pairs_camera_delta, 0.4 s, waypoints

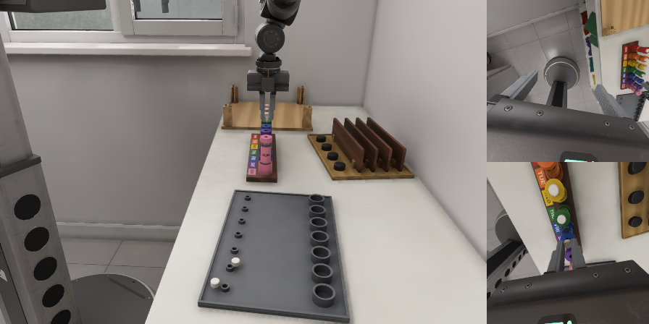R 66 -132 1039, 0 91 42, 100 3 -6, 13. L -295 -492 1182, 0 91 42, 85 22 -47, 110. Camera 473, 0 -91 -42

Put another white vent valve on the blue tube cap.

R: position x=+0 y=+2 z=+1 rotation rx=-0.1 ry=+0.1 rz=-0.3 grip=-13 | L: position x=-1 y=+0 z=+2
